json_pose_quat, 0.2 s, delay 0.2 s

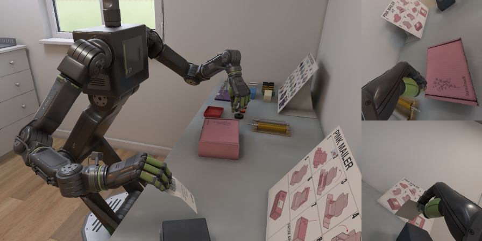R 408 -466 172, 79 29 -54, 51 16 84, 0, tips 15 43 123, 21 53 126, 5 55 124, -12 50 121, -27 51 110. L 494 134 136, -7 8 -99, -60 79 10, 0, tips 14 -43 124, 21 -52 126, 4 -52 125, -13 -51 122, -27 -53 109. Base. Camera 617 -973 590, -29 86 -42, 95 31 -1
{"right": {"position": [0.408, -0.466, 0.172], "rotation": [0.272, 0.511, 0.712, 0.398], "gripper": 0.000, "thumb": [0.015, 0.043, 0.123], "index": [0.021, 0.053, 0.126], "middle": [0.005, 0.055, 0.124], "ring": [-0.012, 0.050, 0.121], "little": [-0.027, 0.051, 0.110]}, "left": {"position": [0.494, 0.134, 0.136], "rotation": [0.021, 0.319, -0.946, -0.048], "gripper": 0.000, "thumb": [0.014, -0.043, 0.124], "index": [0.021, -0.052, 0.126], "middle": [0.004, -0.052, 0.125], "ring": [-0.013, -0.051, 0.122], "little": [-0.027, -0.053, 0.109]}, "base": [0.000, 0.000, 0.000]}

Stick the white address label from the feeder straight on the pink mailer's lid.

{"right": {"position": [0.417, -0.348, 0.171], "rotation": [0.282, 0.536, 0.691, 0.395], "gripper": 0.001, "thumb": [0.016, 0.052, 0.120], "index": [0.020, 0.045, 0.123], "middle": [0.005, 0.052, 0.123], "ring": [-0.012, 0.051, 0.121], "little": [-0.027, 0.052, 0.110]}, "left": {"position": [0.494, 0.133, 0.136], "rotation": [0.022, 0.319, -0.946, -0.048], "thumb": [0.015, -0.047, 0.123], "index": [0.021, -0.048, 0.124], "middle": [0.004, -0.052, 0.124]}}
